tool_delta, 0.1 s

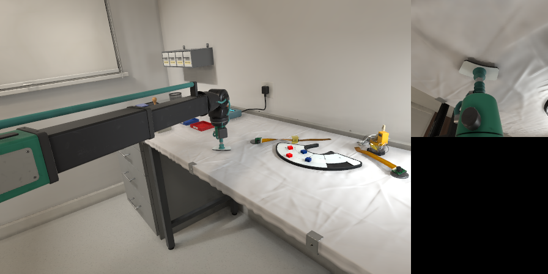R 24 392 947, 0 100 0, 97 0 22, 0. Camera 1148, -3 34 94, 100 10 0

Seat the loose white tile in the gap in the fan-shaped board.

R500500480
